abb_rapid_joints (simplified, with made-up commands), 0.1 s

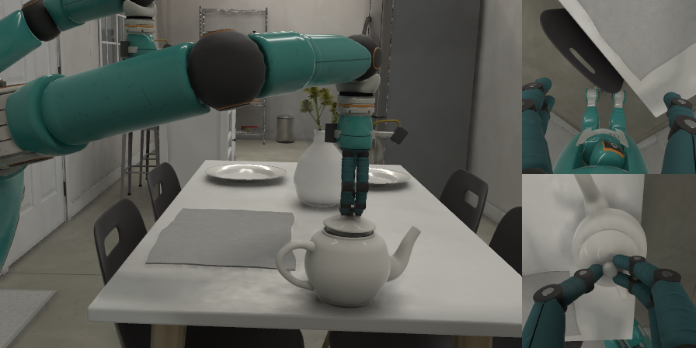R joints 123 98 -89 83 -75 92 -32, 518 -492 911, 0 0 -100, -73 -69 0, 10, tips 0 -15 145, 12 12 146, -12 12 146. L joints 148 45 -79 92 -59 98 -9, 439 -8 1038, 0 0 -100, 0 -100 0, 126, tips 0 75 145, 12 -74 147, -12 -74 147. Torso joints 341. Camera -246 -1051 1140, 69 70 -19, 71 -70 2
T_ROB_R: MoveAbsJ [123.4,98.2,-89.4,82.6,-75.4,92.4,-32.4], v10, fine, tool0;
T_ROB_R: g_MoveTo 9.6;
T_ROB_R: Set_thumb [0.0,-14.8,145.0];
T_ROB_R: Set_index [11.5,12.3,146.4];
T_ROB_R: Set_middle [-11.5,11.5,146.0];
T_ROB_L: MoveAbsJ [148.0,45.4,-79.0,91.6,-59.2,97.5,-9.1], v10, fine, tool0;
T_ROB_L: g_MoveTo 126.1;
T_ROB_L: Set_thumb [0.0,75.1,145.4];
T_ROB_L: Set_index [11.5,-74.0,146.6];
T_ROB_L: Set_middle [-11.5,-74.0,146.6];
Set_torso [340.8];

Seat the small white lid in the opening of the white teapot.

T_ROB_R: MoveAbsJ [123.1,98.2,-89.4,82.7,-75.4,92.0,-32.3], v20, fine, tool0;
T_ROB_R: g_MoveTo 0.0;
T_ROB_R: Set_thumb [0.0,-3.7,140.7];
T_ROB_R: Set_index [11.5,3.1,143.0];
T_ROB_R: Set_middle [-11.5,3.4,142.9];
